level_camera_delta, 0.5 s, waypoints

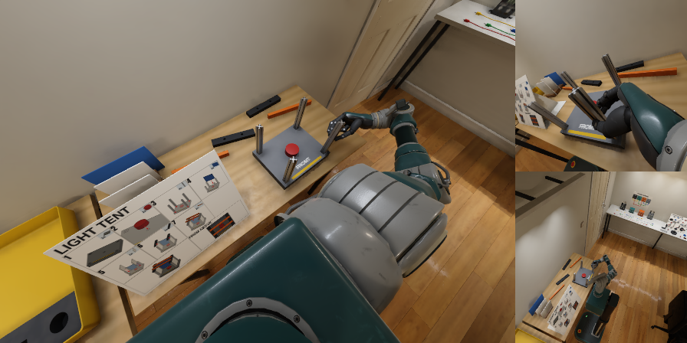R 290 527 417, -72 42 -55, -61 -1 79, 15, tips 15 31 124, 24 60 125, 7 61 125, -10 43 56, -22 42 51. Base. Head -35 63. Camera 662, 0 90 44, 100 0 0

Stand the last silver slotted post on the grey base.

R500519499501500501485t502516495i499493498m499490496r500500500l501499501 B500500500
